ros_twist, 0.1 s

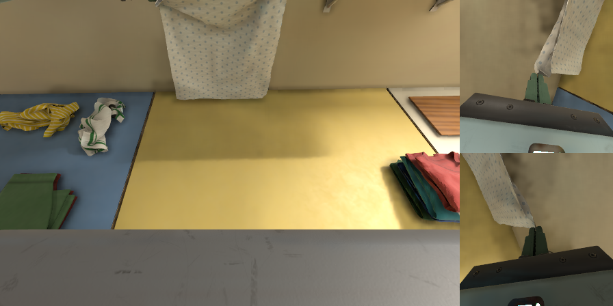R 748 -145 391, 69 13 -71, 72 -1 70, 2. L 750 197 363, 69 -15 -71, -72 0 -70, 1. Base. Head 0 58. Camera 190 0 516, 53 0 -85, 0 -100 0

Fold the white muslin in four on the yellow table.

right_twist: {linear: {x: 0.030, y: 0.000, z: -0.033}, angular: {x: 0.00, y: -0.05, z: 0.00}}
right_gripper: {position: 0.000}
left_twist: {linear: {x: 0.034, y: 0.001, z: -0.038}, angular: {x: 0.00, y: -0.06, z: 0.00}}
left_gripper: {position: 0.000}
cmd_vel: {linear: {x: 0.000, y: 0.000}, angular: {z: 0.00}}
head: {pan: 0.00, tilt: 0.00}
